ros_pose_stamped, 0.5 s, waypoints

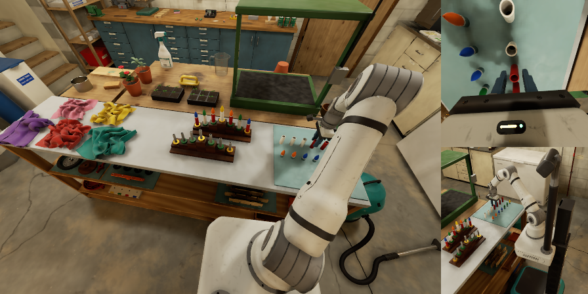R 601 -269 55, 0 0 -100, 100 -7 0, 34. Base. Camera -1 159 707, 62 7 -79, 11 -99 0
pose: {position: {x: 0.6009, y: -0.2688, z: 0.0550}, orientation: {x: -0.732, y: -0.681, z: -0.001, w: 0.000}}
gripper: {position: 0.0336}
base: {forward: 0.0000, left: 0.0000, turn_left: 0.000}

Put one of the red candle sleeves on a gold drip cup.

pose: {position: {x: 0.6008, y: -0.2688, z: 0.0467}, orientation: {x: -0.732, y: -0.681, z: -0.001, w: 0.000}}
gripper: {position: 0.0000}
base: {forward: 0.0001, left: 0.0000, turn_left: 0.000}
